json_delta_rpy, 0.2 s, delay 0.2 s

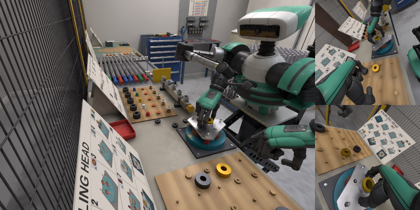R 414 111 80, 0 0 -100, 90 44 0, 62, tips 15 8 125, 24 85 126, 6 85 125, -10 40 66, -21 39 60. L 416 390 143, 0 0 -100, -50 86 0, 23, tips 16 -20 106, 17 -73 107, 6 -44 74, -10 -40 67, -22 -39 60. Base. Camera 805 591 480, -29 -83 -48, -95 32 1

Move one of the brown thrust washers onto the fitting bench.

{"right": {"grip": 0.38, "thumb": {"thumb_x": 0.0, "thumb_y": 5.6, "thumb_z": 0.0}, "index": {"index_x": 0.0, "index_y": -6.7, "index_z": 0.0}, "middle": {"middle_x": 0.0, "middle_y": -6.6, "middle_z": 0.1}}, "left": {"grip": 0.25}}
